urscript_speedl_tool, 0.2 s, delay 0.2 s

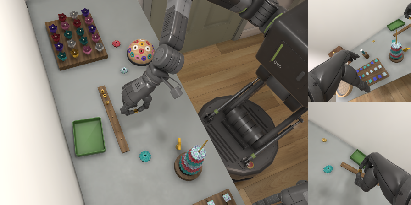R 17 838 412, 3 99 -14, -92 -2 -38, 4, tips 18 33 106, 18 60 108, 6 44 68, -10 41 61, -22 40 55. L 364 685 118, -3 100 8, 92 0 39, 96, tips 15 12 123, 21 -106 124, 4 -106 125, -13 -107 122, -28 -104 102. Camera 978, 8 88 47, 100 -9 0

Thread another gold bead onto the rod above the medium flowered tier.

speedl(in_tool([0.171, -0.089, -0.119, 0.00, 0.00, 0.00]), a=5) # right
rq_move(248) # right
set_thumb([0.000, 0.000, 0.000]) # right
set_index([0.000, 0.000, 0.000]) # right
set_middle([0.000, 0.000, 0.000]) # right
set_ring([0.000, 0.000, 0.000]) # right
set_little([0.000, 0.000, 0.000]) # right
speedl(in_tool([-0.002, 0.000, 0.001, 0.00, 0.00, 0.00]), a=5) # left
rq_move(0) # left
set_thumb([0.000, 0.000, 0.000]) # left
set_index([0.000, 0.000, 0.000]) # left
set_middle([0.000, 0.000, 0.000]) # left
set_ring([0.000, 0.000, 0.000]) # left
set_little([0.000, 0.000, 0.000]) # left
